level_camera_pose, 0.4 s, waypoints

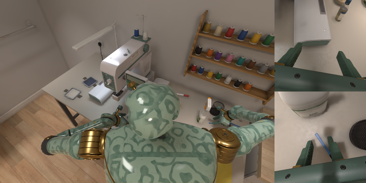R 595 971 566, -30 93 23, 41 -10 91, 35. L -70 852 516, 54 70 47, 66 -1 -75, 84. Base. Camera 1014, -1 74 67, 100 1 0
R649743391470593523541490591035 L482713379554570547566499425084 B500500500

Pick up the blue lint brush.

R649749391470593523541490591026
